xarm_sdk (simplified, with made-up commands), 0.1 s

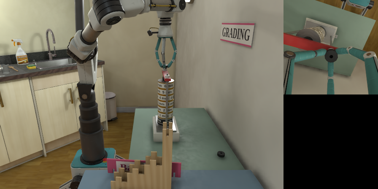R 485 -216 351, 0 0 -100, 27 96 0, 25, tips 0 -18 198, 17 10 199, -16 9 199. Base. Camera 355 -1303 569, 0 95 -33, 100 -1 -2
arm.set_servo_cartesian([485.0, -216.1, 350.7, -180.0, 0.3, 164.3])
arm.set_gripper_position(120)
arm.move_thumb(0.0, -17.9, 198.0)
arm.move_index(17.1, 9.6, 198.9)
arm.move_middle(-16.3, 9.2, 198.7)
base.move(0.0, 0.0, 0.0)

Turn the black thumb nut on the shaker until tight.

arm.set_servo_cartesian([483.4, -215.5, 352.6, -180.0, 0.2, 155.8])
arm.set_gripper_position(52)
arm.move_thumb(0.0, -14.9, 197.0)
arm.move_index(11.1, 6.6, 196.9)
arm.move_middle(-11.3, 7.2, 196.7)
base.move(-0.1, 0.2, 0.0)
